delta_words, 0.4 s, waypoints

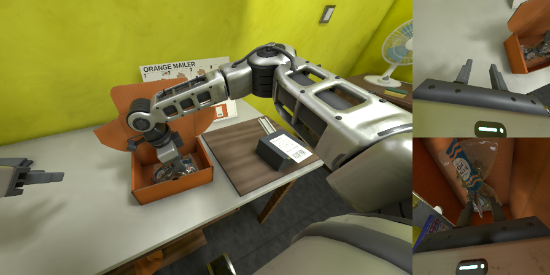R -85 381 301, 28 95 11, -36 0 93, 38. L -364 284 185, 6 81 58, 99 0 -11, 40. Base. Head -26 42. Camera 444, 0 67 74, 100 0 0

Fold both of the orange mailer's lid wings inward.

R right 2 up 16 open 10 B500500500
